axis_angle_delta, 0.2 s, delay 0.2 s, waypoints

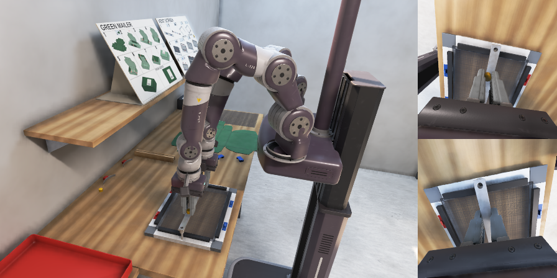R 332 124 62, 0 0 -100, -100 -1 0, 17. L 323 324 97, -1 -1 -100, 100 2 -1, 14. Base. Camera 109 981 681, 21 -87 -44, -97 -26 4

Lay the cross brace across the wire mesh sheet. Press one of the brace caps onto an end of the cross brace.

right position: 0.0 0.0 -0.4; rotation: -0.16 -0.51 -0.85 0.9; gripper: 0.0
left position: 0.0 0.0 0.0; gripper: 0.0
base: 0.0 0.0 0.0
